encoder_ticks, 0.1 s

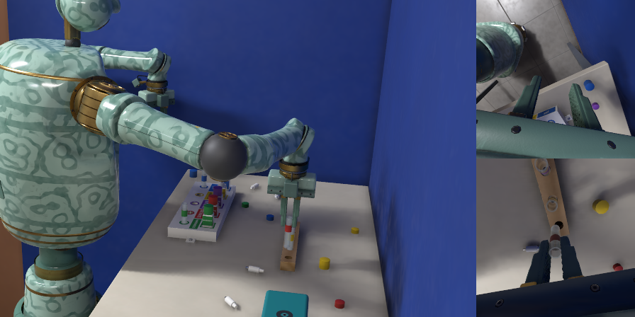R joints 78 67 -79 100 115 -104 13, 456 -391 119, 0 0 -100, 78 -62 0, 15. L joints 88 66 -82 120 124 -113 13, 400 301 176, 0 1 -100, 98 21 0, 40. Torso joints 371. Base. Camera -371 -1536 731, 48 82 -31, 87 -49 5
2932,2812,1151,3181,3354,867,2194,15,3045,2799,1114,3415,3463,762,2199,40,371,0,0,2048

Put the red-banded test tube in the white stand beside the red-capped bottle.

2987,2798,1143,3259,3414,798,2319,0,3044,2799,1114,3414,3463,762,2198,40,371,0,0,2048
